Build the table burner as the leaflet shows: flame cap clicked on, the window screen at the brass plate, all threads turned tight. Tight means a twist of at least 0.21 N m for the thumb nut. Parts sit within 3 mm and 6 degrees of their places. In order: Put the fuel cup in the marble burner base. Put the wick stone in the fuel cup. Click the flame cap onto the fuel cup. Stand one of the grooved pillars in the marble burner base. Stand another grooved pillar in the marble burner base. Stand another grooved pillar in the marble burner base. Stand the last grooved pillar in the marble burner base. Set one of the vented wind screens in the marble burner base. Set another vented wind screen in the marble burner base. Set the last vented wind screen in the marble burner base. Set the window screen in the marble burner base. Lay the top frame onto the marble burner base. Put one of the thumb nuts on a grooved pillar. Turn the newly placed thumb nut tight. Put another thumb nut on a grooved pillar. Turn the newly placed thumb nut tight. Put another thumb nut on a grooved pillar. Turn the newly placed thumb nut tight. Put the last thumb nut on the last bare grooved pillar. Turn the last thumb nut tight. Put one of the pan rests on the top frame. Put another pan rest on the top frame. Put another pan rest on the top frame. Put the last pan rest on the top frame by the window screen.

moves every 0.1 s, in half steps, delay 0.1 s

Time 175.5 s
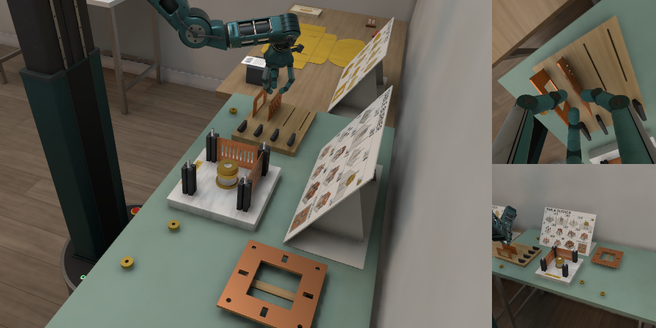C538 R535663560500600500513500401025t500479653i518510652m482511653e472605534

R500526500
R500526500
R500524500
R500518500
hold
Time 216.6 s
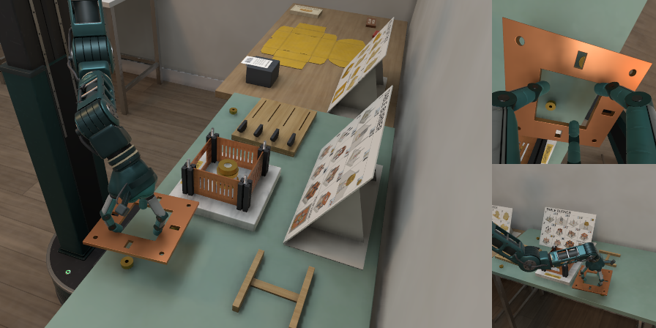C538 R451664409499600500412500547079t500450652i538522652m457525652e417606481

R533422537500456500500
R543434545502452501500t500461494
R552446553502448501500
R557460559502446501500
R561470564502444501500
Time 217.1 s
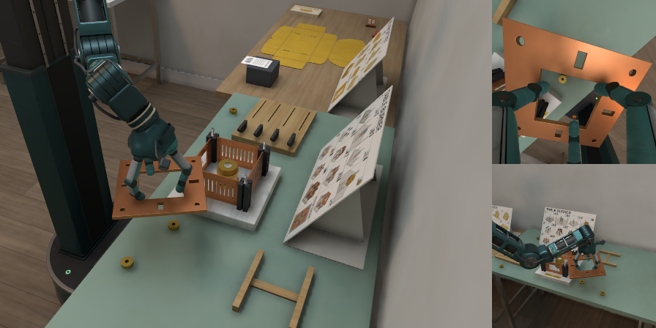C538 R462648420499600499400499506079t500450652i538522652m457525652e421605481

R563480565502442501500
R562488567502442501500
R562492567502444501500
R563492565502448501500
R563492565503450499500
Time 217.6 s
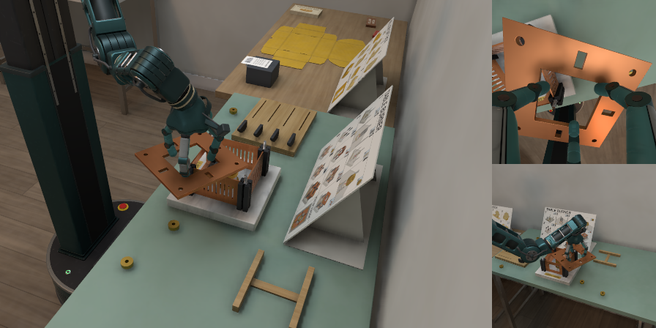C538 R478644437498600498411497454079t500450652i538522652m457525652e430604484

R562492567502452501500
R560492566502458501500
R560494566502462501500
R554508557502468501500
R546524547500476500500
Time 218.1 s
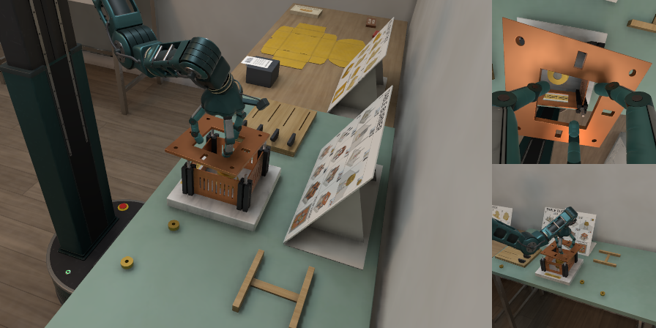C538 R495644455497600498437497423079t500450652i538522652m457525652e441602489

R525532527501488498500
R507528511
R497514501500498500500
hold
R498496499
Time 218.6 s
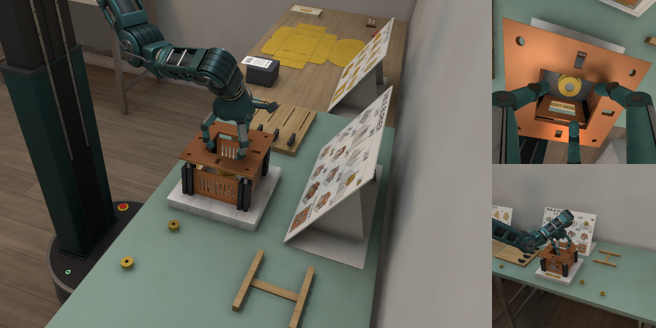C538 R500651460497600497444496417079t500450652i538522652m457525652e444602492

hold
hold
R498498499503502499500
R497502498
R497506498
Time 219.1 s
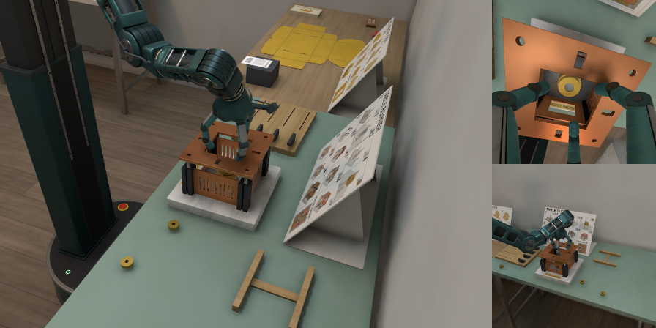C538 R500651459498600498443497418079t500450652i538522652m457525652e444601492

R497508501
R499508502
R499506502
R500506500
R500506500
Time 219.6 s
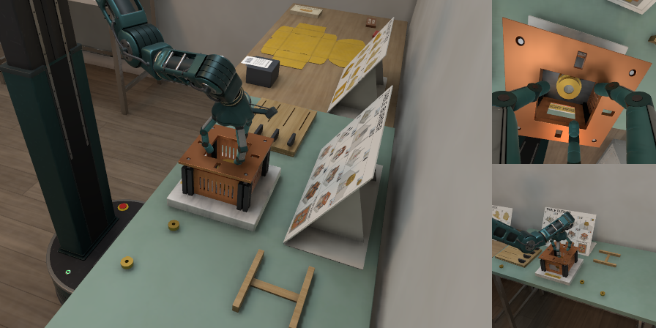C538 R499654459498600499443497418079t500450652i538522652m457525652e443602492

R500506500
R499508502
R499508502
R499508502
R500506500
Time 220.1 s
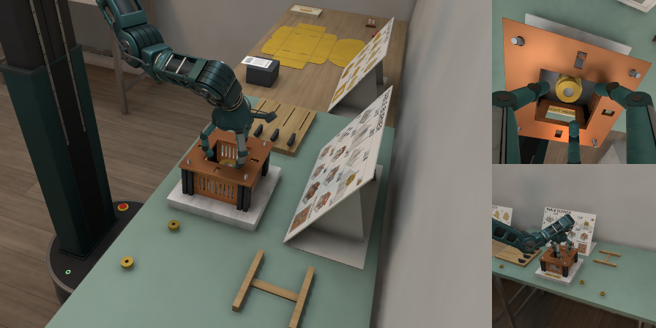C538 R499657459498600499443497418079t500450652i538522652m457525652e443602492

hold
hold
hold
R497496501
hold
hold
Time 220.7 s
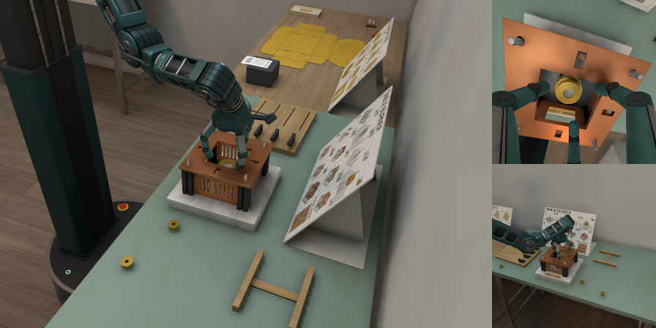C538 R499658459498600498443497418079t500450652i538522652m457525652e443602492

hold
R499498502
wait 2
Rt500484500i507504502m494503501
Rt500497501i499500501m507496501
Rt500500501i497498501m509495501
Rt500504500i496498500m510494500
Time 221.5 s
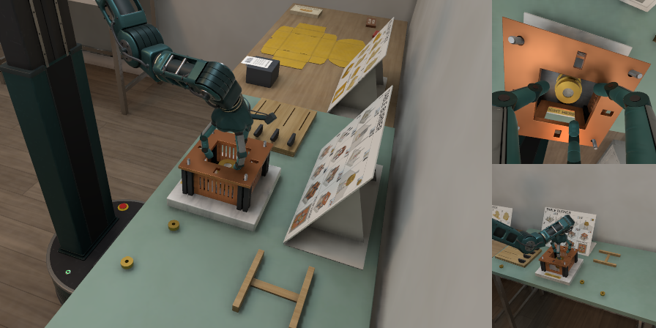C538 R499658459498600498443497418078t500449652i537521652m458524653e443602492

Rt500509500m505497500
Rt500512500i497498500m504498500
Rt500506499i491495498m509495498
Rt500518495i475485490m526485490
Rt500503500i501500500m501500500
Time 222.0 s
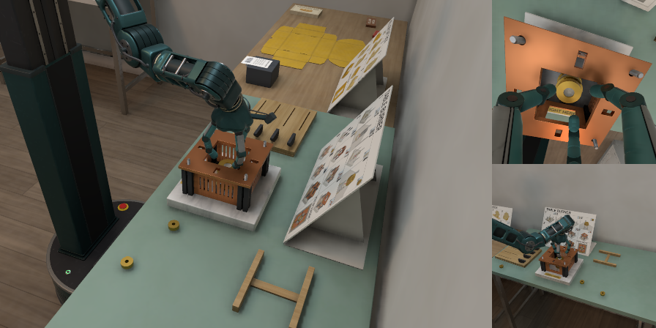C538 R499658460498600499443498418056t500460652i530517652m470517652e443602492

Rt500500501i507504502
R498488499t500497503i507504505m493504505
R498470499t500503501
R488454485500510500500m504498500
R467450466500522500500t500505500
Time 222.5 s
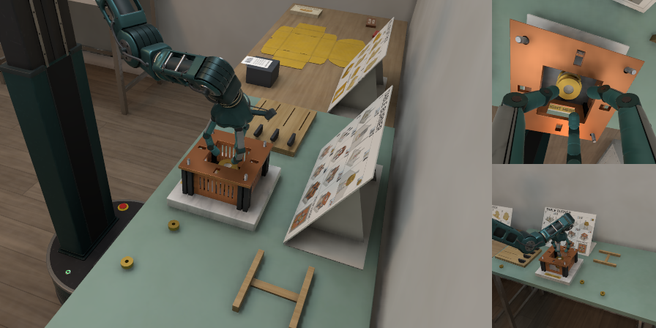C538 R499655459498600499443498418049t500465653i527516653m472516653e443602492

R445462445501536498500t500505499i493496498m507496498
R429484428501550498500t500502500i499500500m501500500
R424502422501560498500
R424512422498566499500i503502501
R426528426498568499500
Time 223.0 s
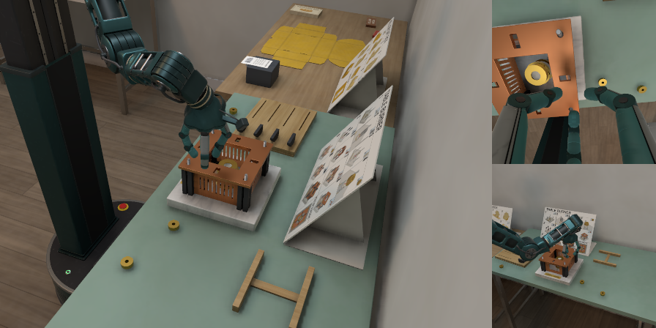C538 R483648442499600500414499449040t500471652i524514652m476514652e434604487

R433548433500570500500
R445570445500566500500
R460588459498558499500
R475594473497548501500
R489588488497536501500
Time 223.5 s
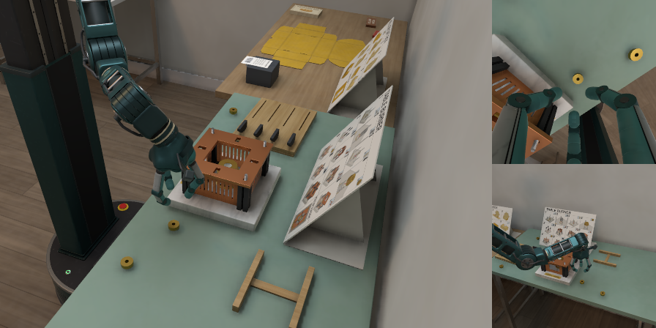C538 R468665427500600501400500506041t500470652i525515653m475514653e423609487

R496572495497522501500
R499552502
R502530501
R502512501498500499500
hold
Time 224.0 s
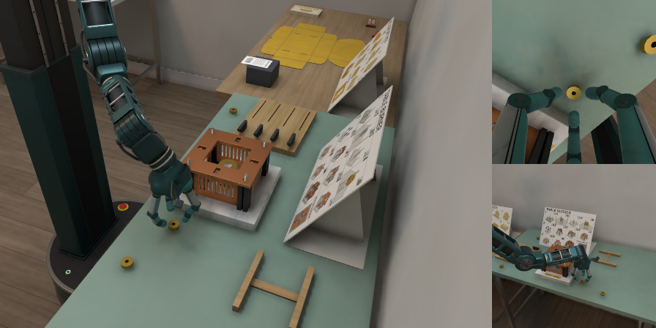C538 R467679426500600500402499520041t500470652i525515653m475514653e422609488

hold
R501508503
R501518503
R502524501
R503526499
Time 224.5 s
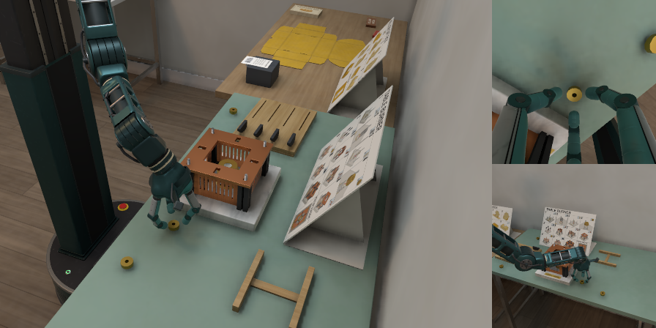C538 R467682426500600500402500520041t500470652i525515653m475514653e422610488

R500524500
R500518500
R500510500
hold
hold
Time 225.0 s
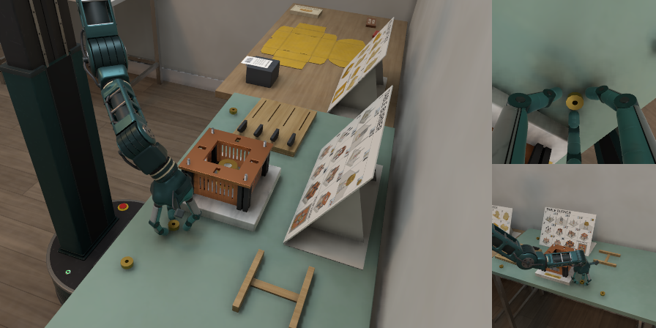C538 R467686426500600500402500520041t500470652i525515653m475514653e423608486

Rt500503500i497498500m503499500
Rt500505500i495497500m504497500
Rt500505500
Rt500505500i495497500m505497500
Rt500505500i495497500m505497500
Rt500505500i495497500
Rt500505500i495497500m505497500
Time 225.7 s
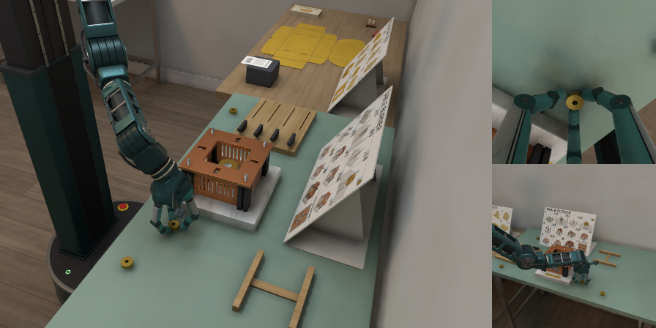C538 R467686426500600500402500520028t500477652i519511653m481511653e423608486

Rt500505500i499499500m501500500
Rt500504498i493496497m507496497
Rt500509496i487492493m513493493
Rt500512493i481489489m518490489
Rt500510495i485491492m515492492
R500496500t500508496i488493494m512493494
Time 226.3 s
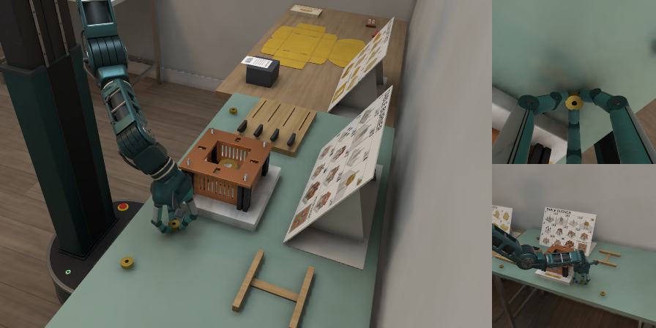C538 R467686426500600500402500520021t500481652i516510653m483510652e423608486

R500480500
R500464500
R500458500
R500464500
R500480500
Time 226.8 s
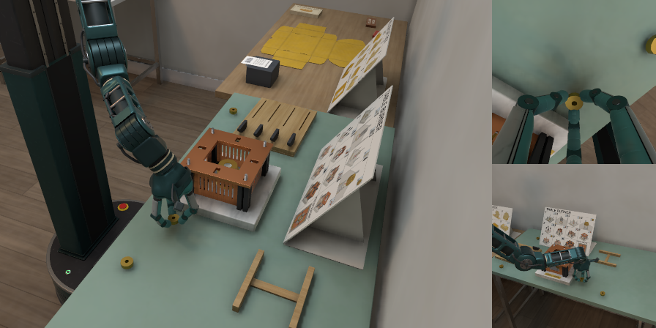C538 R467680426500600500402500520021t500481652i516510653m483510652e422610488

hold
R500498500
hold
hold
B499500500
B490500500
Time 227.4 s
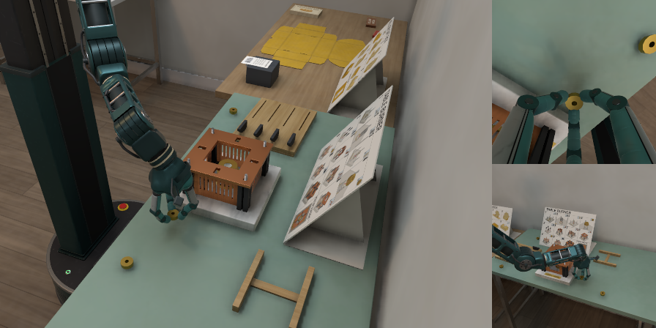C538 R467678426500600500402500520021t500481652i516510653m483510652e422610489

B475500500
B460500500
B452500500
B453500500
B461500500
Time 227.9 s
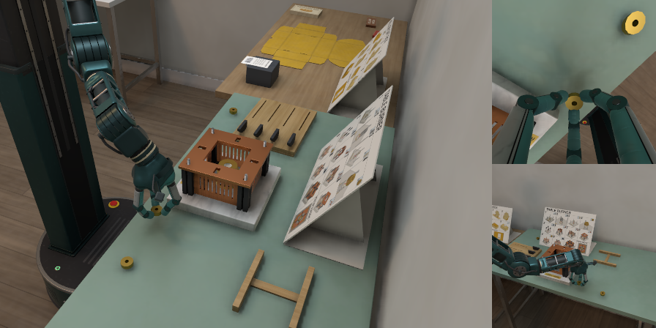C538 R453678431500600500402500520021t500481652i516510653m483510652e408610493

B476500500
hold
hold
hold
hold
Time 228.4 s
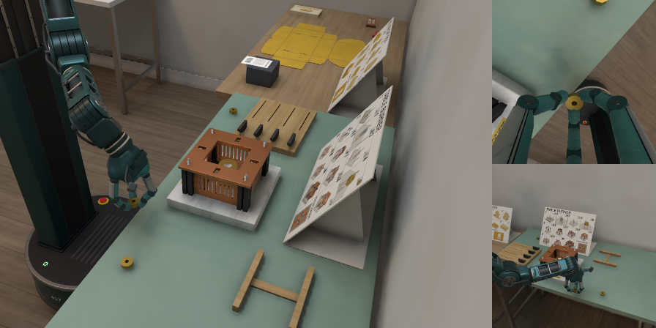C538 R442678434500600500402500520021t500481652i516510653m483510652e397610497

R493496503
hold
hold
hold
R509476501500490500500
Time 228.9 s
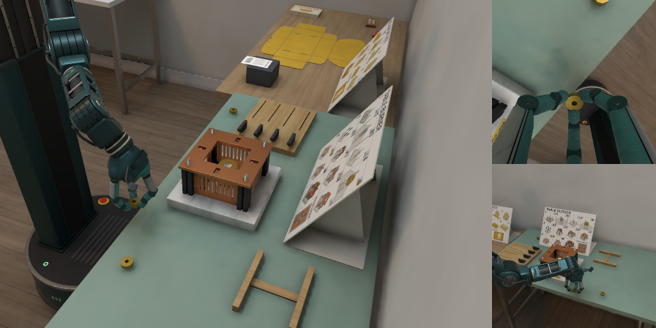C538 R442677435500600500402500520021t500481652i516510653m483510652e398610497

R515446507500478500500
R532422517500458500500i486494493m513493493
R550414529500440500500t500510496i485493492m515492492
R569418533500426500500t500511495i483492491m516491491
R580426538502418501500i483491491m517491491
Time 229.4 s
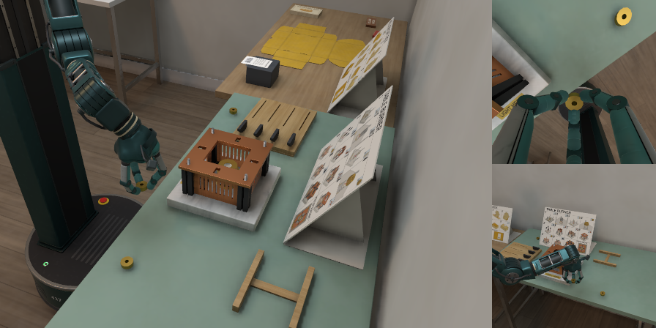C538 R449663438500600499400500491021t500481652i516509653m483510652e401608495

R586432539502418501500i483491491
R585438541502424501500i483492491
R575462539502440501500i483492491
R560488532500458500500i483492491
R535512519500478500500t500509496i485493492m515492492
